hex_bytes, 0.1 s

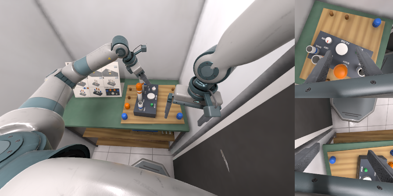R 150 380 193, 0 100 0, -97 0 26, 128. L -5 420 485, 43 88 19, 40 0 -92, 65. Camera 708, 0 78 63, 100 0 0

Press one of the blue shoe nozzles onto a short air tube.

8008008008008008000008678A48EF7E982B8107EE
